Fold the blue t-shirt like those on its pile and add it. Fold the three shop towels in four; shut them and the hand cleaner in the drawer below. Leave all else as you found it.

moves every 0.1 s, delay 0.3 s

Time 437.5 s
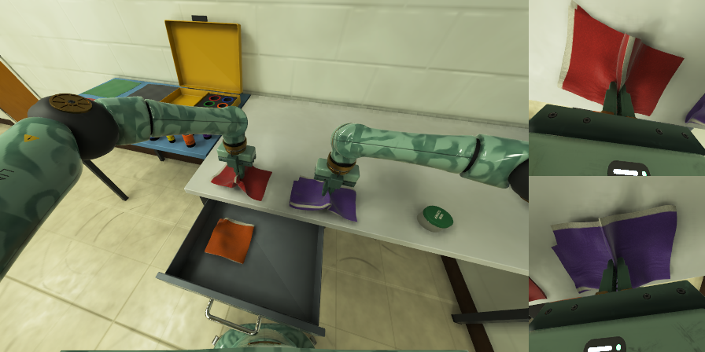C549 R550619334499600500596501472004e606547290 L479619352500600500596500472004e431537305 E500549

hold
L500499500
R499499500
R499496500 L500496499
R500492499 L500493499
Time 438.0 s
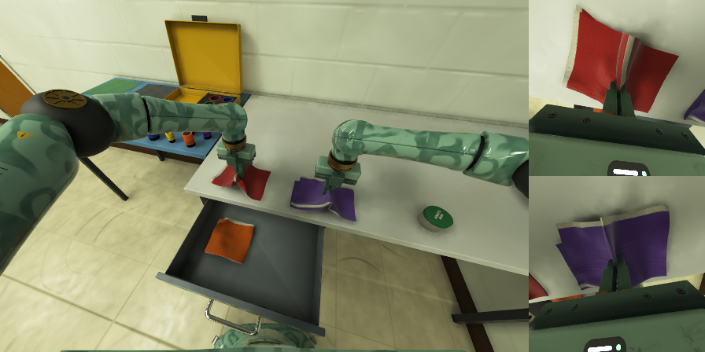C549 R550617333499600500596501472004e606547290 L479618352500600500596500472004e431537305 E500549

R500488499 L500488500
R500486499 L500485500
R500484500 L500483499
R500484500 L500484499
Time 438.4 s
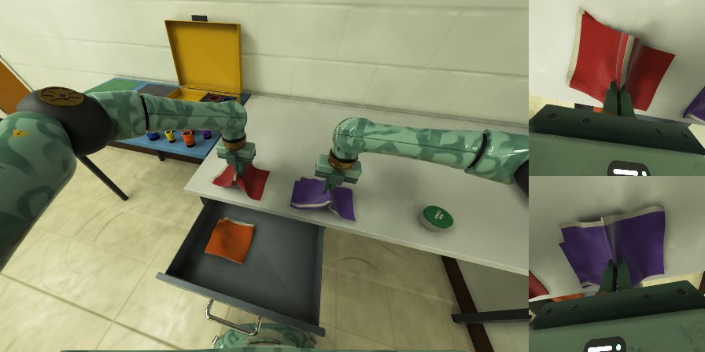C549 R550615333499600500596501472004e606545290 L479615352500600500596500472004e430535305 E500549

R500487499 L500486499
R500490499 L500490500
R500494500 L500495500
hold
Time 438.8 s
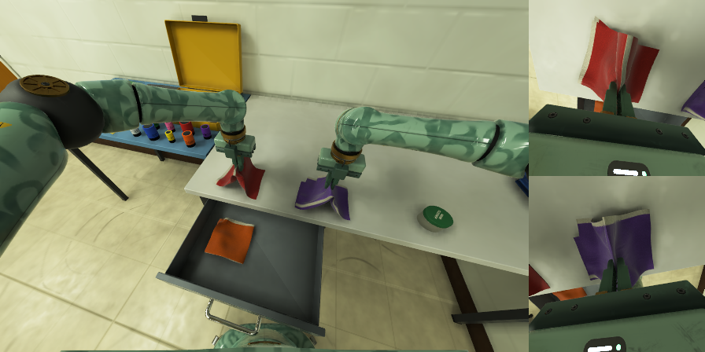C548 R550609333499600501596501472004e607542289 L479609352500600500596500472004e429531304 E500549

hold
hold
hold
hold
hold
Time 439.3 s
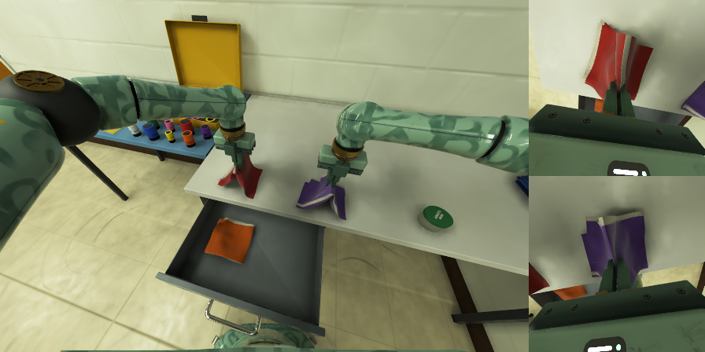C549 R550607334499600500596501472004e607541289 L479608352500600500596500472004e429531304 E500549

R500496499 L500495499
R500491498 L500491499
R499486498 L499486498
R499483498 L499483498
R499482497 L500481498
R499481497 L500480498e500486498
R499481497 L500481498e499487497
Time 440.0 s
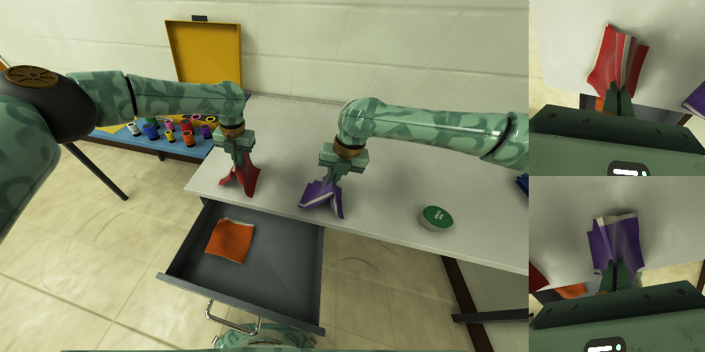C549 R550603333499600501596501472004e607538289 L479604352500600500596500472004e428528304 E500549

R499481498 L500480498e500488498
R499481498 L499481498e499488497
R499482497 L499481499
R499485498 L500484499
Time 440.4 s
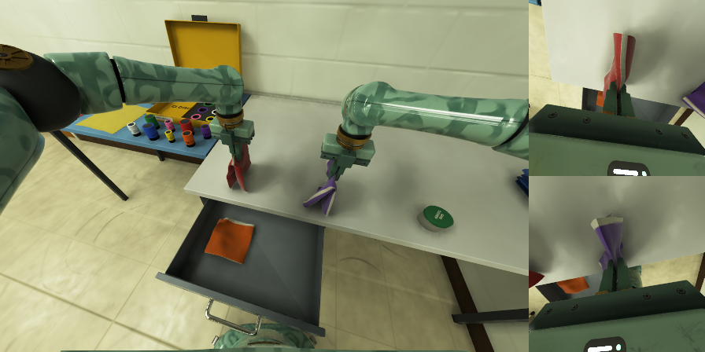C549 R550596332499600501596501472004e608534289 L479596352500600500596500472004e428523303 E500549

R499490498 L500488499
R500494499 L500494499
hold
hold
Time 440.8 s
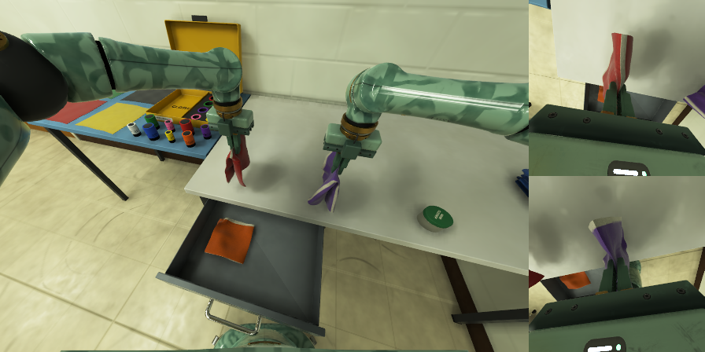C548 R549589331499600501596501472004e608531288 L479589351500600500596500472004e428519302 E500549

hold
hold
hold
hold
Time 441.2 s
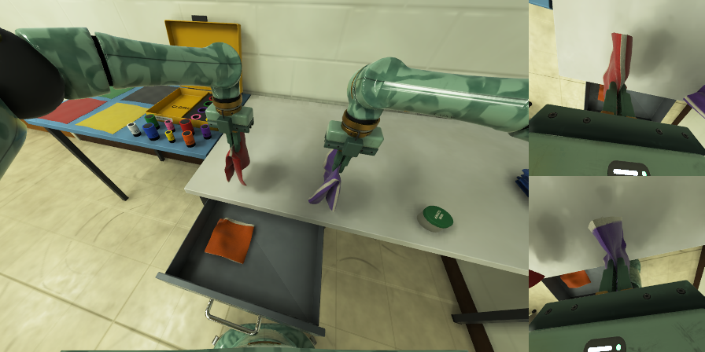C549 R549588331499600500596501472004e608530288 L479588351500600500596500472004e428519302 E500549

hold
hold
hold
hold
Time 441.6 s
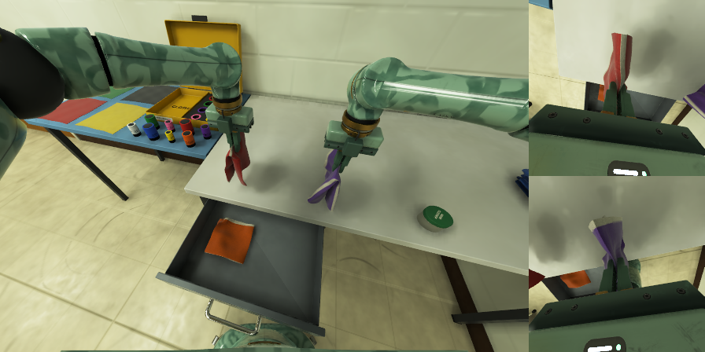C549 R549588331499600500596501472004e608530288 L479588351500600500596500472004e428519302 E500549

hold
hold
hold
hold
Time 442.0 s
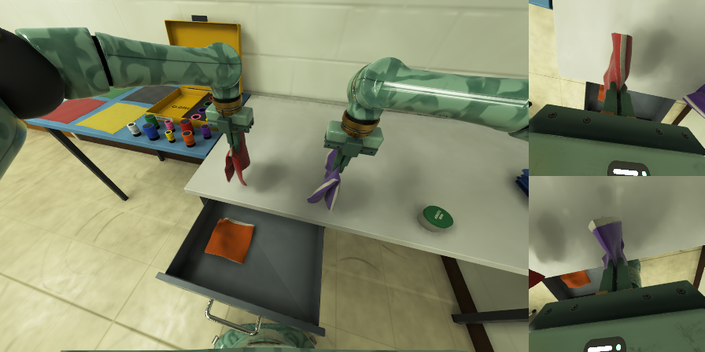C549 R549588331499600500596501472004e608530288 L479588351500600500596500472004e428519302 E500549

hold
hold
R495499495
R489499489
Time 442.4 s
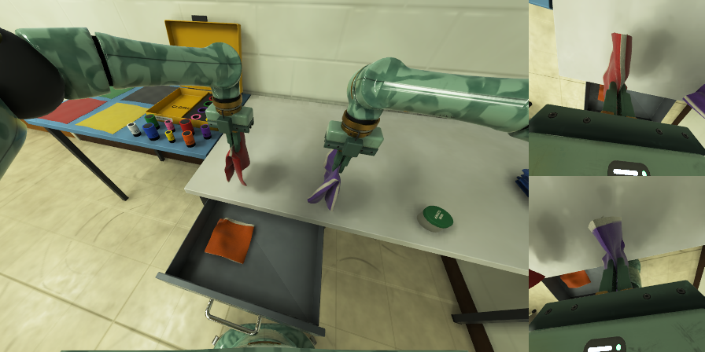C549 R549588331499600500596501472004e608530288 L479588351500600500596500472004e428519302 E500549

R482498482
R477498477
R475498475
R475498475
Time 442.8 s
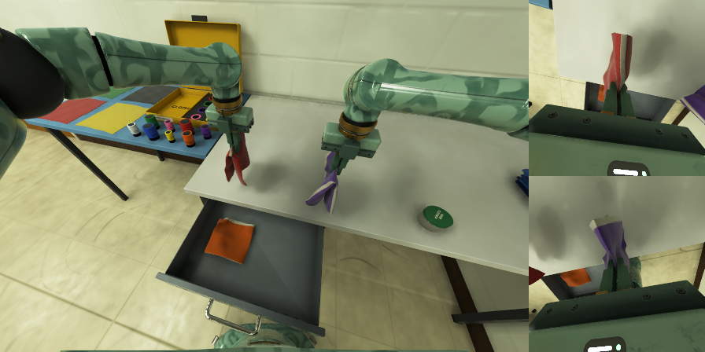C549 R545588327499600500596501472004e607529289 L479588351500600500596500472004e428519302 E500549

R475498475
R475498475
R475498475
R475499476
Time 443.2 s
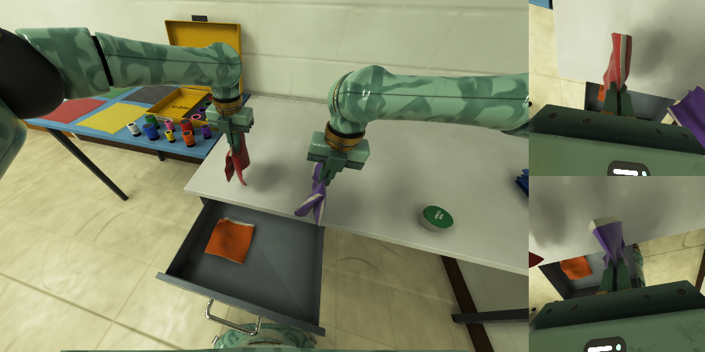C549 R535588317500600501596500472004e602526291 L479588351500600500596500472004e428519302 E500549

R474502477
R472504478500500501500
R472505479500500502500
R472505479500500502500
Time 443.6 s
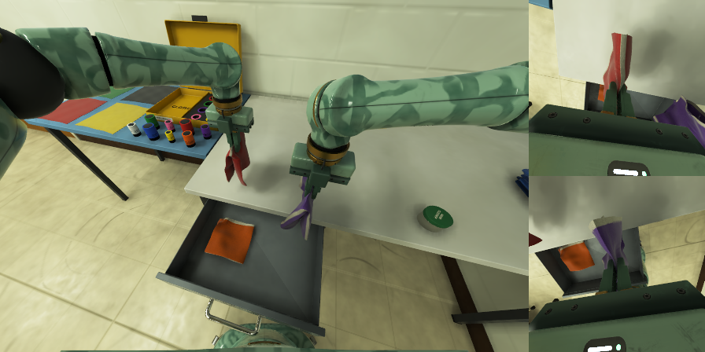C548 R524588308500600501596500472004e595523295 L479588351500600500596500472004e428519302 E500549

R472506478500500502500
R472506479501500502500e476504509
R472507480501500503500
R473508481
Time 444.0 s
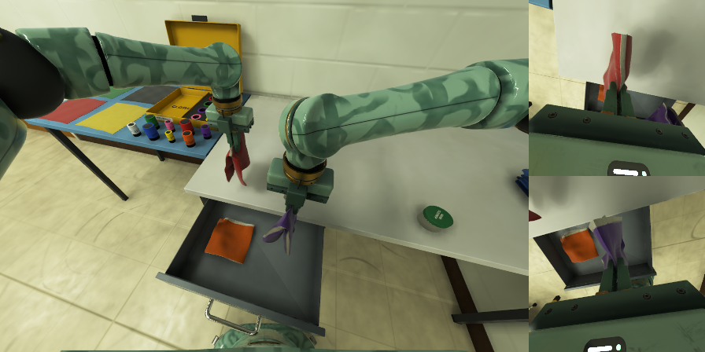C549 R512590299498600501596502472004e585523299 L479588351500600500596500472004e428519302 E500549

R473513484500499503500
R473517487501499504500
R473520488501500504500
R474520489501500504500
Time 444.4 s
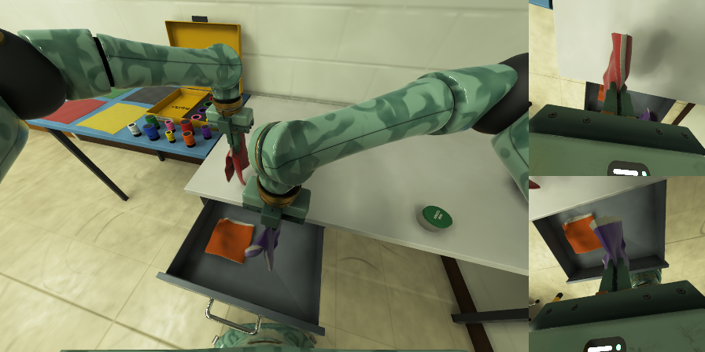C548 R501595292495600502596505473004e574526303 L479589352500600500596500472004e428519302 E500549

R476522490501500504500
R479524492501500504500
R486527496501500503500e489528502
R491531498501500503500
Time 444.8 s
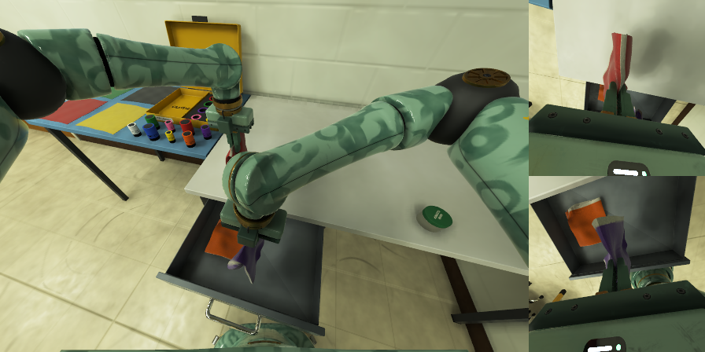C548 R490603287490599503596511473004e563533305 L479589351500600500596500472004e428519302 E500549

R494534500501500504500
R494533500501500504500
R495526500
R496519500501500502500
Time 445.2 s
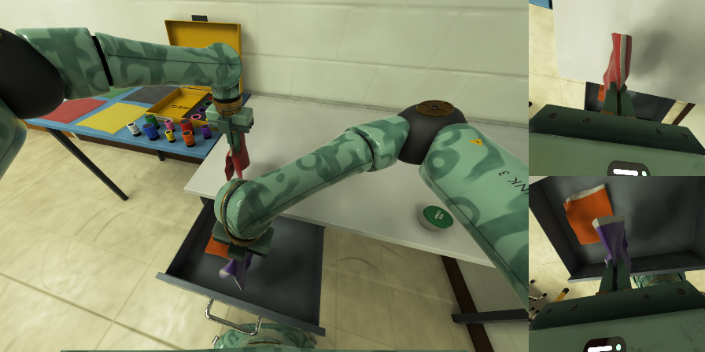C549 R485616286486599504595515473004e560544305 L479588351500600500596500472004e428519301 E500549

R498510500
hold
hold
hold
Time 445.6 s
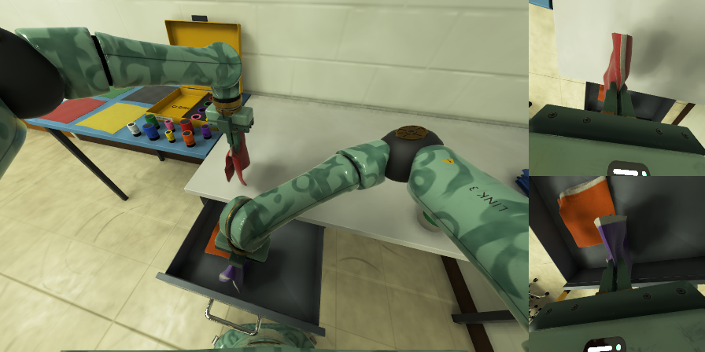C549 R483624286483598505595518473004e559551304 L479588351500600500596500472004e428519302 E500549

hold
hold
hold
hold
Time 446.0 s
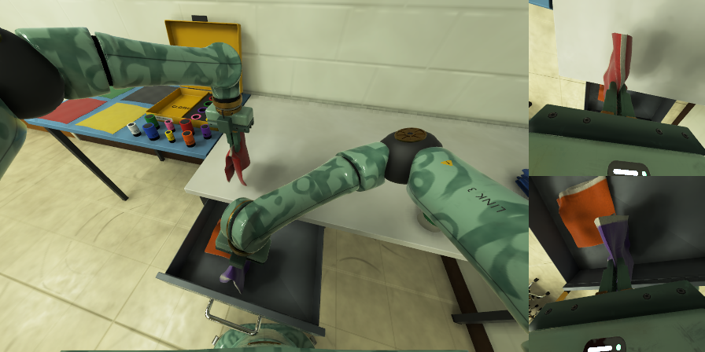C549 R483624286483598505595518473004e560551304 L479588351500600500596500472004e428519302 E500549

hold
hold
hold
hold
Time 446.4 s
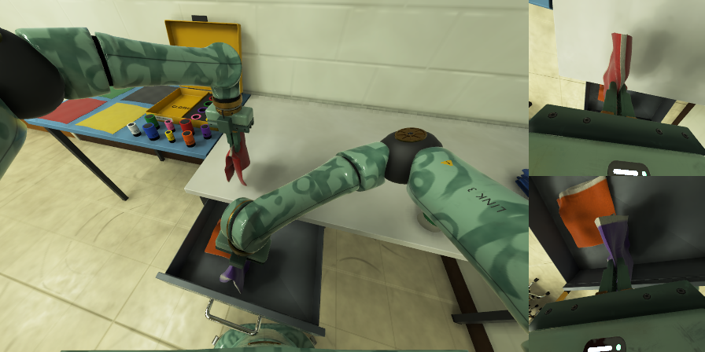C549 R483624286483598505595518473004e560551304 L479588351500600500596500472004e428519302 E500549

hold
hold
hold
hold
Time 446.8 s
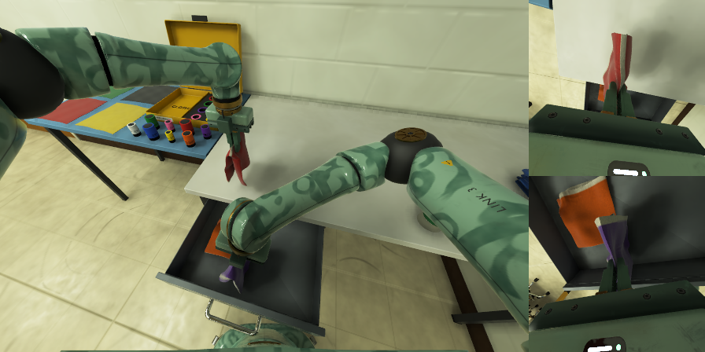C549 R483624286483598505595518473004e560551304 L479588351500600500596500472004e428519302 E500549

hold
hold
hold
hold
R502500498501500502500
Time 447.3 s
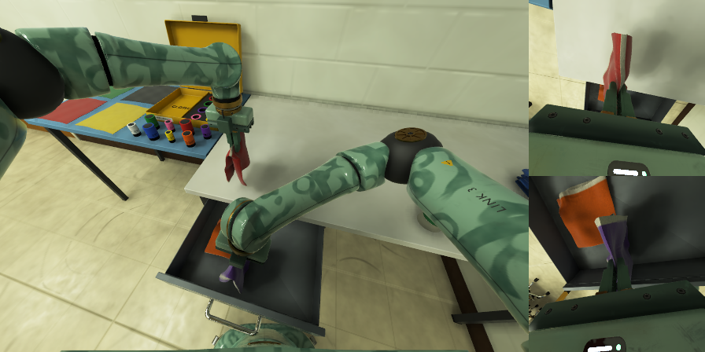C549 R483624286483598505595518473004e560551304 L479588351500600500596500472004e428519302 E500549

R505500496502500505500
R509501495502500506500
R512503495502500506500
R512505495501500505500
R512505495501500505500
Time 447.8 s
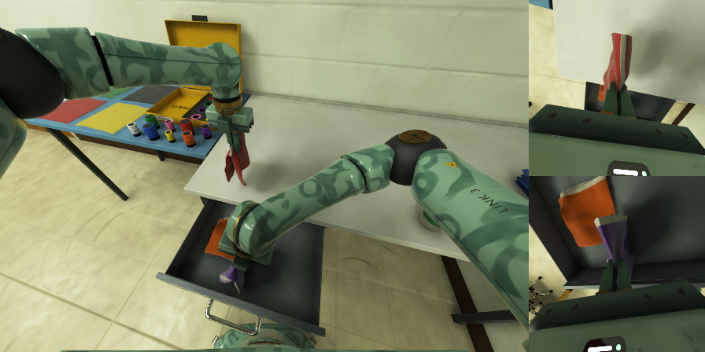C549 R485625285477597507593524473004e564553304 L479588351500600500596500472004e428519302 E500549

R512506495501500505500
R513507495501500504500
R512507496501500504500
R511507496502500504500
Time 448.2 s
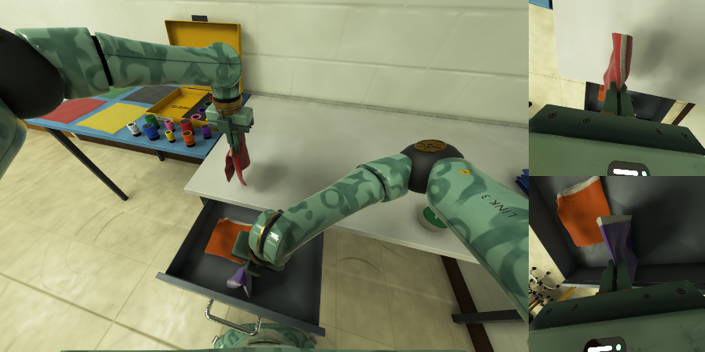C549 R491627283470595509591531474004e573558302 L479588351500600500596500472004e428519302 E500549

R511508496502500504500
R510510496501500504500
R509512497501500503500
R508512497501500503500
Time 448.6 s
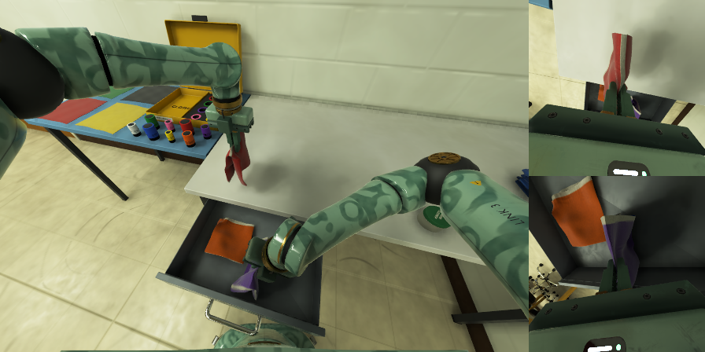C549 R495630282465593511590537475004e581562299 L479588351500600500596500472004e428519302 E500549

R508512497501500503500
R507512497501500503500
R507513497501500503500
R507512497500500503500
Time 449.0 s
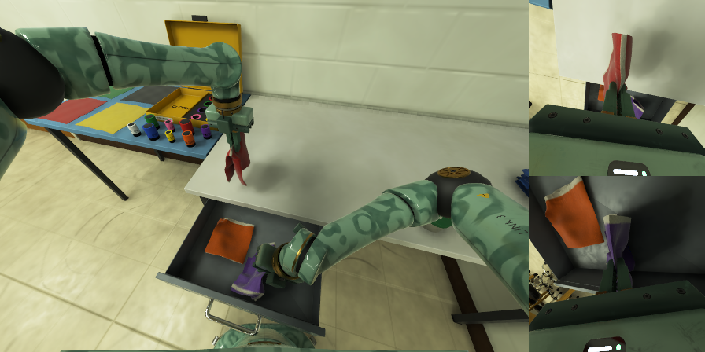C549 R499635281461591512588541475004e587567294 L479588351500600500596500472004e428519302 E500549

R506509498501500502500
R505507499501500502500
hold
hold
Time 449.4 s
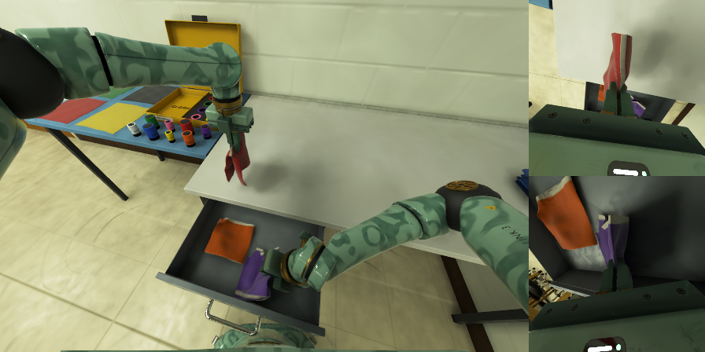C549 R502640280457590513586544475004e592571290 L479588351500600500596500472004e427519302 E500549

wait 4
R500500499
R502502499
R503503499
R504504499
R504504499
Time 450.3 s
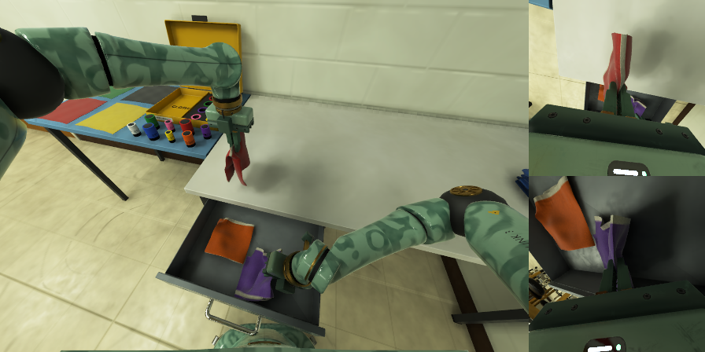C549 R502641280456589513586546476004e594572289 L479588351500600500596500472004e428519302 E500549

R504504498
R504504498
R505504498
R505504499
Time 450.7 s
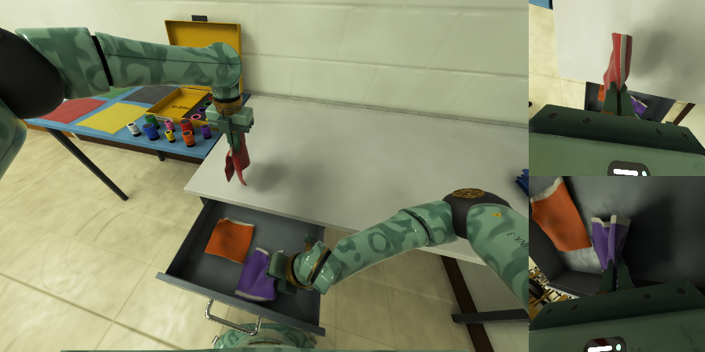C549 R504643280456589513586546476004e595573288 L479588351500600500596500472004e428519302 E500549

R504503499
R503503499
R504504499
R504504499500500501500
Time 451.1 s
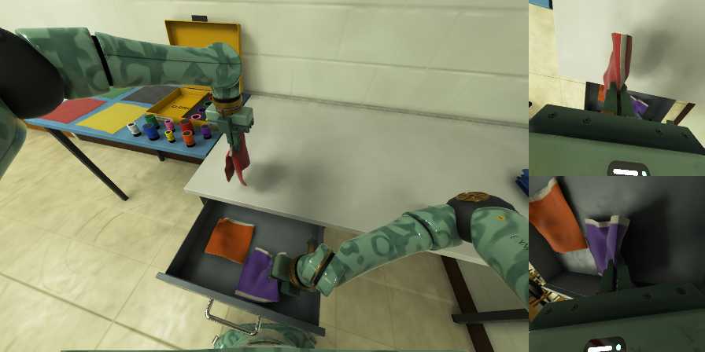C548 R506645279456589513586545476004e597574287 L479588351500600500596500472004e428519302 E500549

R503504498
R503504498
R503505498
R503505499
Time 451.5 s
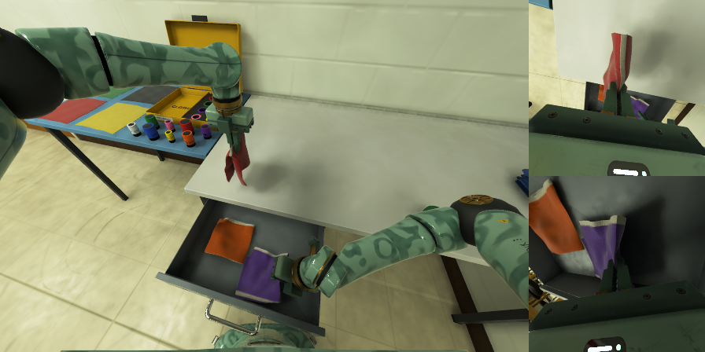C549 R507647279456589513585546476004e599574285 L479588351500600500596500472004e428519302 E500549

R503505499
R503504499
R503505499
R503505499e501499500
